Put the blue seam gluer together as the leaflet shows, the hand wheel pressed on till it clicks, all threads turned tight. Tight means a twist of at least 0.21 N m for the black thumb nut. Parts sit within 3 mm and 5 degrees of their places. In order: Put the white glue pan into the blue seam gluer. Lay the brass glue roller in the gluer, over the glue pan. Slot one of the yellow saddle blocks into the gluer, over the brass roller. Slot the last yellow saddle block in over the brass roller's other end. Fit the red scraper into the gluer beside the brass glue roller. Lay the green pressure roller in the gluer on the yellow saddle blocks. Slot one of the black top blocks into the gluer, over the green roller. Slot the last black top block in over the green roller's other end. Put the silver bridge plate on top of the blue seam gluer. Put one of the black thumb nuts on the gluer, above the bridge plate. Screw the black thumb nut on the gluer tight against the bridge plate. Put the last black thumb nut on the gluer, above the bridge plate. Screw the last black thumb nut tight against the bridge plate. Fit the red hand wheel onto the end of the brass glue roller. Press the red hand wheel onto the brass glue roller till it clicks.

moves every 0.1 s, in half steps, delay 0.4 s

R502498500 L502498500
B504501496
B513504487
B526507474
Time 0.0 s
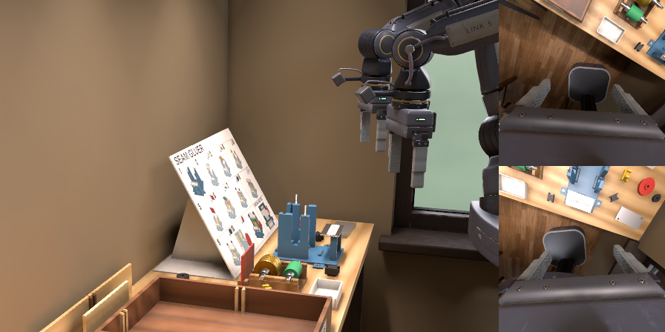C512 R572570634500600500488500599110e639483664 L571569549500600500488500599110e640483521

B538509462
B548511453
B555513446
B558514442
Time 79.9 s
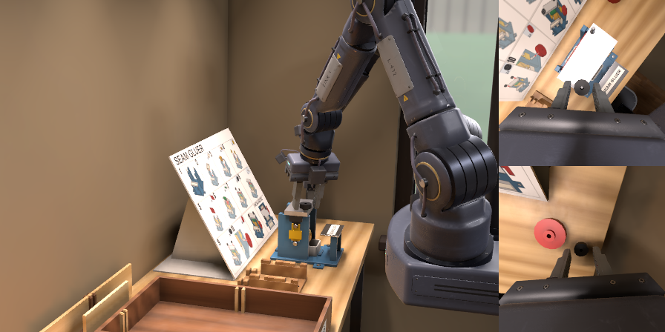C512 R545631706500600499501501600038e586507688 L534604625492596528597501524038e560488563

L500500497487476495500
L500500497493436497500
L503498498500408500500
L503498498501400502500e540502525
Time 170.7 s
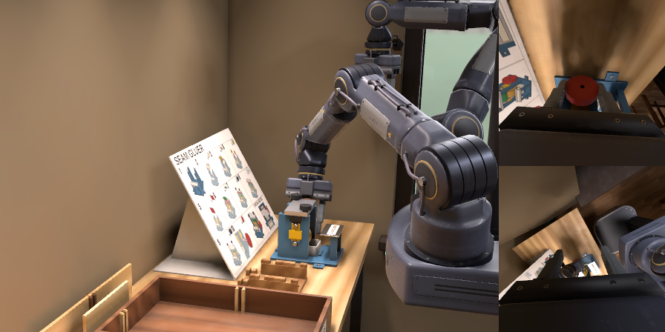C512 R583552688500600500576500435066e658495664 L537629654490594468596500472053e559533608

hold
L502498503
hold
hold
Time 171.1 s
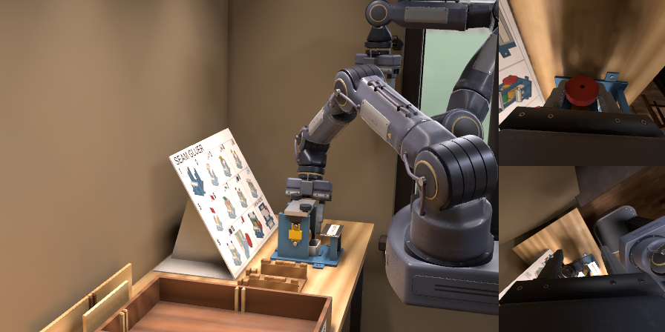C512 R583552688500600500576500435066e658495664 L537629654490594467596500472053e559534608

L502498503503500500514
hold
hold
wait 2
L502498499500500500500
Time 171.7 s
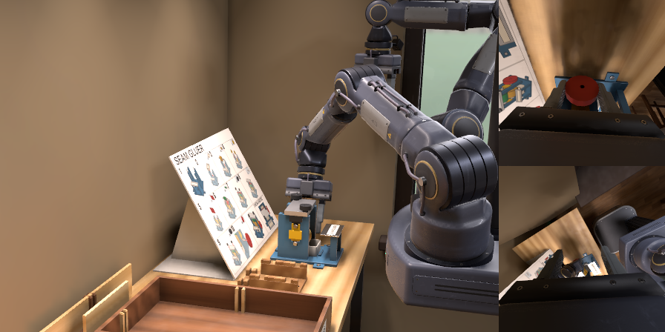C512 R583552688500600500576500435066e658495664 L537629654490594467596500472053e559534608

L502492499
L504482502
L506464508
L506446515
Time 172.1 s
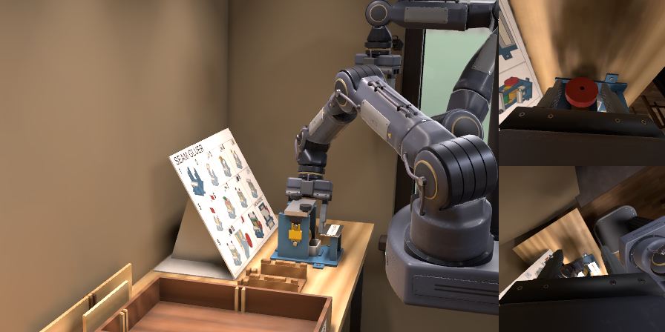C512 R583552688500600500576500435066e658495664 L538629655490594468596500472067e560534608

L507432517
L508420519
L508418514
L505420511
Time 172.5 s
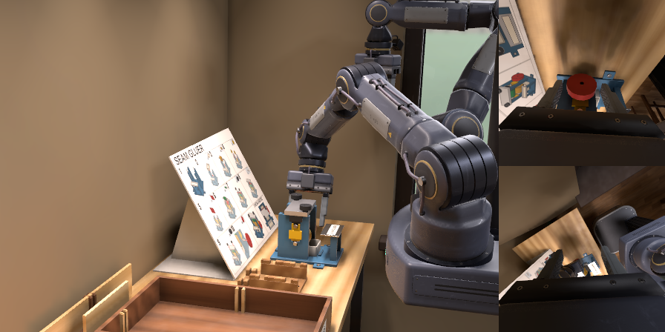C512 R583552688500600500576500435066e658495664 L538623657490594468596500472067e560532608

L503432508
L503454505
L503476500
L502490499
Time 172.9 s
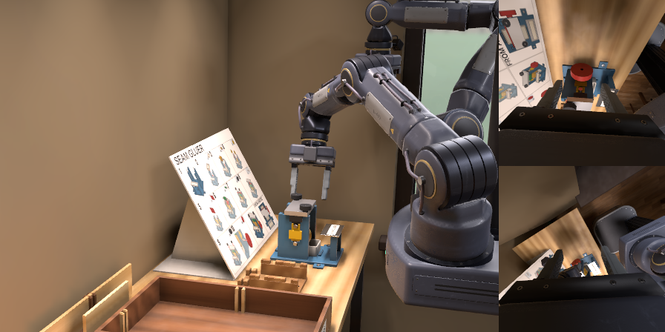C512 R583552688500600500576500435066e658495664 L539606661490594468596500472067e562528607

hold
hold
hold
hold
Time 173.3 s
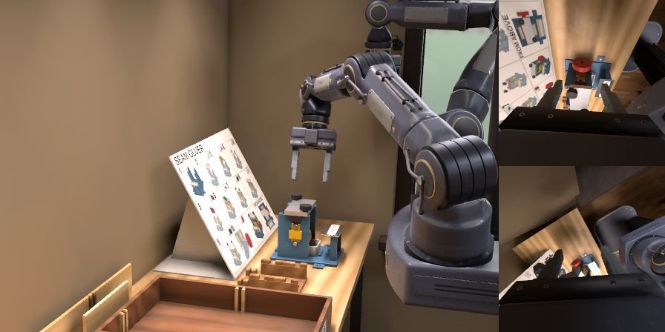C512 R583552688500600500576500435066e658495664 L540597662490594468596500472067e564526606

hold
hold
hold
hold
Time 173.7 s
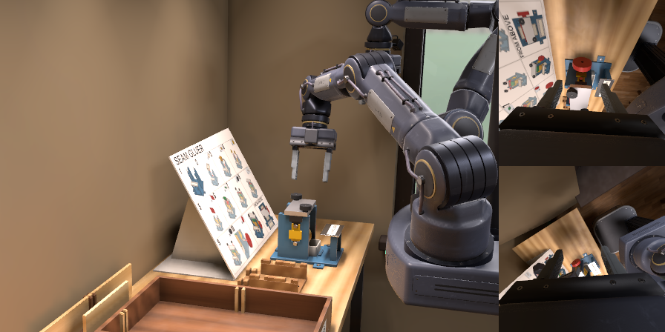C512 R583552688500600500576500435066e658495664 L540597662490594468596500472067e564526607

hold
hold
hold
hold
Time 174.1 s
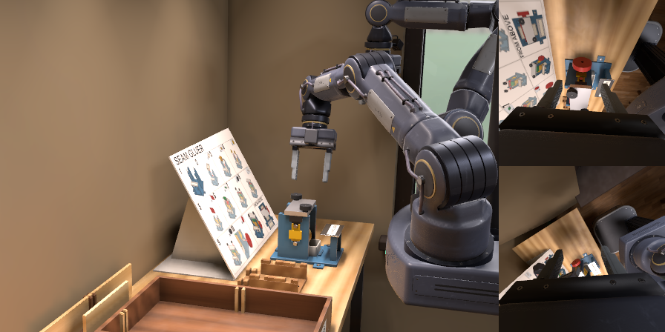C512 R583552688500600500576500435066e658495664 L540598662490594468596500472067e564526607

done
